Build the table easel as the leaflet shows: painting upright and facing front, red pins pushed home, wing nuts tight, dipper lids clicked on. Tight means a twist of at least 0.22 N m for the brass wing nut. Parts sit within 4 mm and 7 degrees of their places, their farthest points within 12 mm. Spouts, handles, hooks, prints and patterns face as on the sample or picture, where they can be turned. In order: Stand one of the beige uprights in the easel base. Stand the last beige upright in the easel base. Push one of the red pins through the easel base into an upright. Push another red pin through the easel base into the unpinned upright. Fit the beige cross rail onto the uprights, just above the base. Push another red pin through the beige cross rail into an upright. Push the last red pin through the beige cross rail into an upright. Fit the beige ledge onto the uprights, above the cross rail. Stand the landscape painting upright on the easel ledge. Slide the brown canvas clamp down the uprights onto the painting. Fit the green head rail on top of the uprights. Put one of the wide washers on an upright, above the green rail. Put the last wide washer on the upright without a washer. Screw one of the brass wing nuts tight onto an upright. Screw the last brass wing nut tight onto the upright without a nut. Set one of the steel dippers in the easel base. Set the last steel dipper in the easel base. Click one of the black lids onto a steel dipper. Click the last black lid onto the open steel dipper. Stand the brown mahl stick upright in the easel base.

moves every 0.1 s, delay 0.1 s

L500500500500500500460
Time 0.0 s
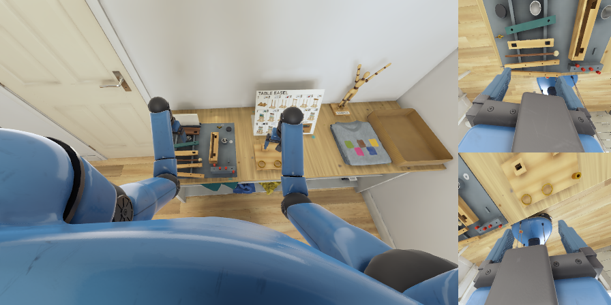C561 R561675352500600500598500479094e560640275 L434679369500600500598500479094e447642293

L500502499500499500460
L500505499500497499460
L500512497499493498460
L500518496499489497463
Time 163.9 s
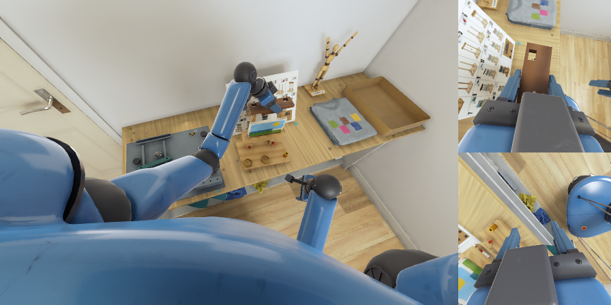C561 R581677301508597524478525406066e553648216 L555630378565575515523500403055e483627309

L502507498
hold
hold
hold
hold
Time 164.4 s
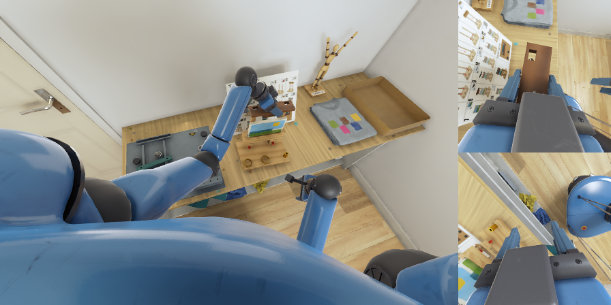C561 R581677301508597524478525406066e554648216 L556633377566574513520500402055e483628308

hold
L499499500
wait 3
L500504500
L500510500
L500514499499500500500
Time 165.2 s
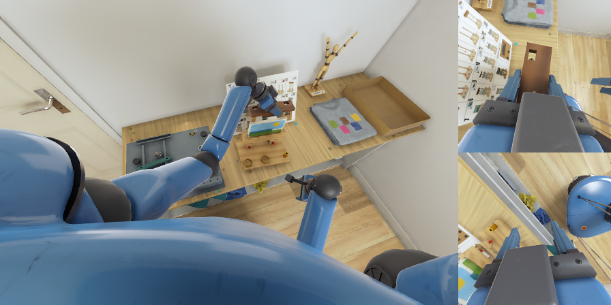C561 R581677301508597524478525406066e554648216 L556634377566574513520500402055e483628308

L500515499
L500514500
L500511500
L500508500
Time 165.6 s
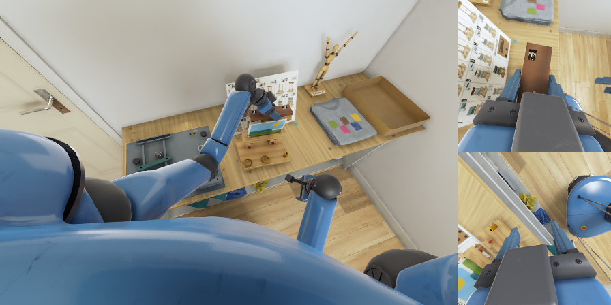C561 R581677301508597524478525406066e554648216 L556639377566574513520499402055e482630306

L499506499
L499503499
L500501500
hold
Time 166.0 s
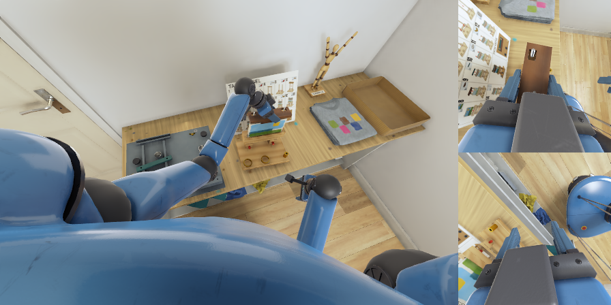C561 R581677301508597524478525406066e554648216 L556643377566574513520499402055e481631305

hold
L500502499
L500506499
L500510500
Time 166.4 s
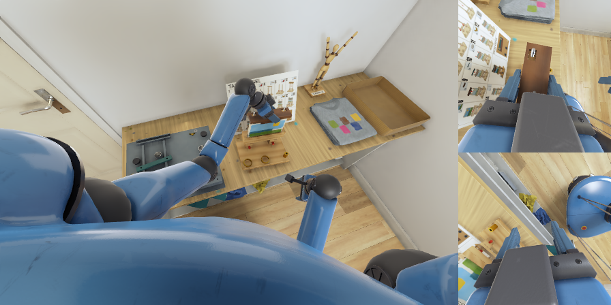C561 R581677301508597524478525406066e553648216 L556643377566574513520499402055e481631305

L499511500
L499510500
L500508500
hold
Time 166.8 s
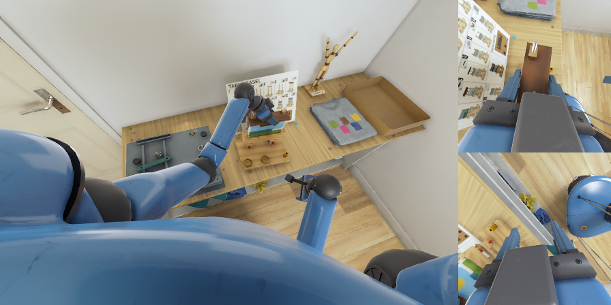C561 R581677301508597524478525406066e554648216 L556649377566574513520499402055e481632304

hold
hold
L500500499500500500513
hold
L500499500
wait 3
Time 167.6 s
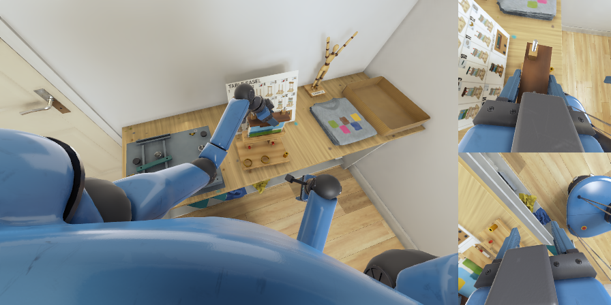C561 R581677301508597524478525406066e554648216 L556649377566574513520499402055e481632304

hold
hold
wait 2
L500497500
L500490500
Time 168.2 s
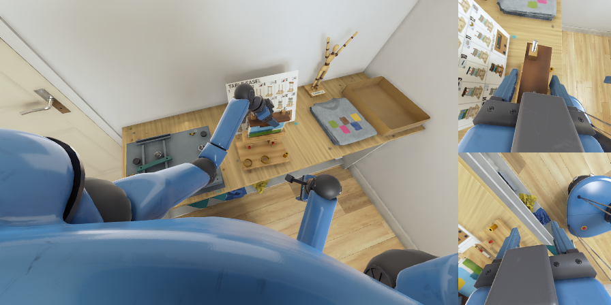C561 R581677301508597524478525406066e554648216 L556649377566574513520499402068e481632304

L499480501
L497470502
L489467510500499500500
L476472522500498500500
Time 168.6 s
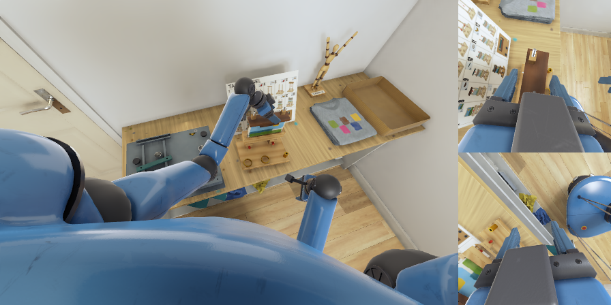C561 R581677301508597524478525406066e554648216 L556641378566574513520499402068e482630306

L465481529500497499472
L457492530500496499500
L453501526500497500500
L451505521501497500500
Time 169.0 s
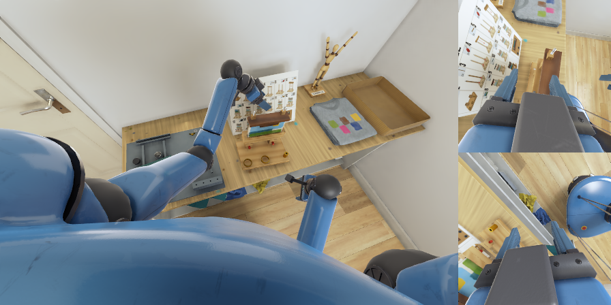C561 R581677301508597524478525406066e553648216 L541633389566574516524499403060e477626313

L450509513501497500500
L449514505500498501500
L451518498500498501500
L452521493500498501500
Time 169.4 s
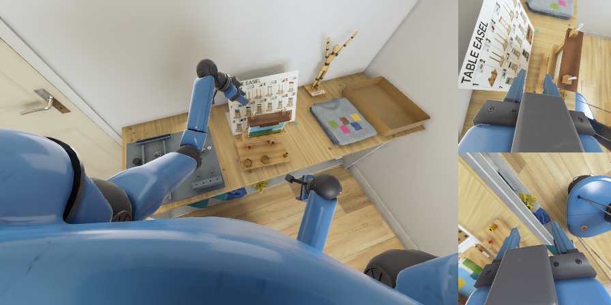C561 R581677301508597524478525406066e553648216 L519637395565574519528500404040e466629314

L454524487500499502500
L456525483500499502500
L458526481
L460528479500499501500
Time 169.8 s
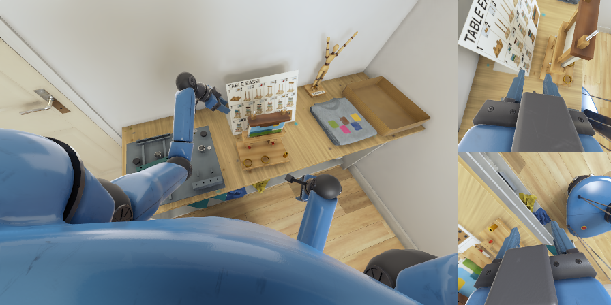C561 R581677301508597524478525406066e554648216 L499647390563575520530501405040e457636305

L460529479501498501500
L460529479502498501500
L460529481502497500500
L461530483502497500500
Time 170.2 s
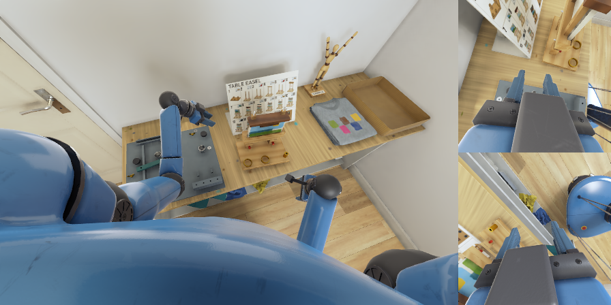C561 R581677301508597524478525406066e554648216 L481660381561575523533503405040e451643292

L460530485503496500500
L458530487503496500500
L457529488503496500500
L456528488503495500500
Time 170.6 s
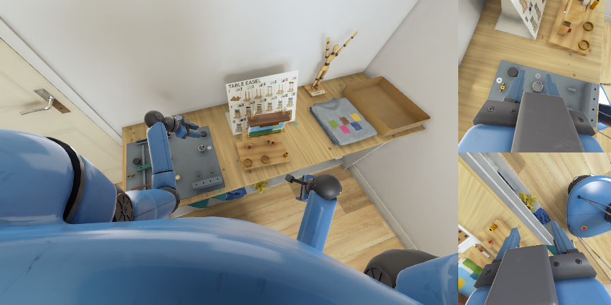C561 R581677301508597524478525406066e554648216 L465671374561574529537506407040e447647281

L455527488502495501500
L455525487501496502500
L454522485501497502500
L453519483500498501500
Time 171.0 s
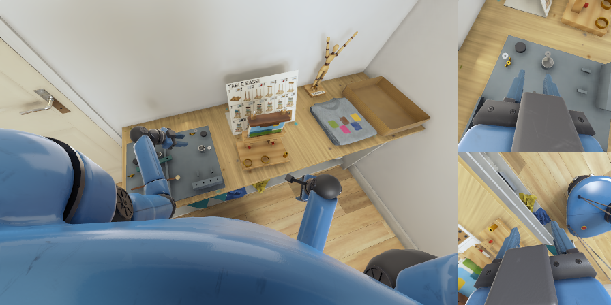C561 R581677301508597524478525406066e554648216 L443685368558573536544510411040e444648276

L453515480498499501500
L453510478497500501500
L453506475497501500500
L454503472496502499500
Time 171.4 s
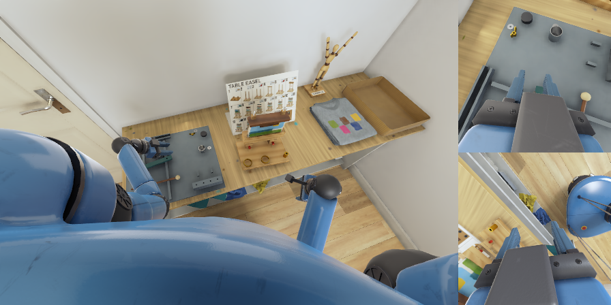C561 R581677301508597524478525406066e554648216 L425691361557574536545509411040e438647276

L458503471495503498500
L463505473495503498500
L473508479496503499500
L486511488498502499500
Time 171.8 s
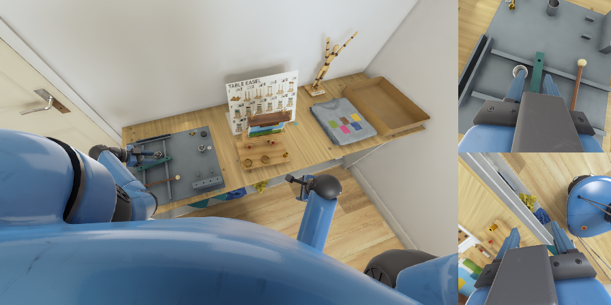C561 R581677301508597524478525406066e554648216 L403694347560574530542502409040e429644278

L495510495
hold
L500500500
hold
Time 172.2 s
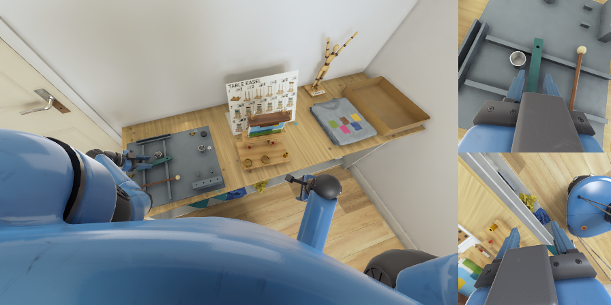C561 R581677301508597524478525406066e554648216 L399697344561574527541500409040e426643279

hold
L500504500
L500509500
L500513500
